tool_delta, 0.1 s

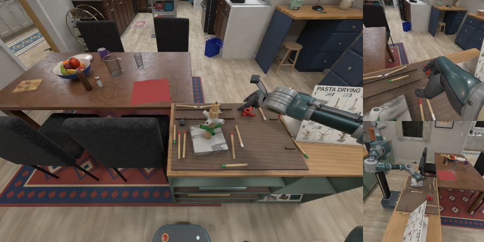R 291 454 481, -39 86 33, 62 -1 78, 37, tips 15 11 125, 15 82 126, 6 44 75, -10 40 66, -22 39 59. Base. Head 0 50. Camera 667, 0 77 64, 100 0 0

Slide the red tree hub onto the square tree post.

R476538521482502530501t500499500m500500500r500500500l501500499 B500500500 E499500
